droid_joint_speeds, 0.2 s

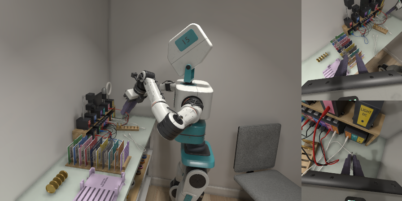R joints 68 65 -79 59 99 -50 -25, 597 -540 70, 47 11 -88, 23 -97 0, 9. L joints 98 72 -61 130 101 -84 27, 408 212 370, 47 -33 -82, -57 -82 0, 30. Torso joints 394. Base. Camera 161 1278 767, 10 -95 -29, -99 -12 5

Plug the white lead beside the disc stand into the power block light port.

[-0.10, -0.01, -0.09, 0.19, -0.41, 0.58, 0.98, 1.00, 0.00, 0.00, 0.00, 0.00, 0.00, 0.00, 0.00, 0.77, 0.000, 0.000, 0.000, 0.00]
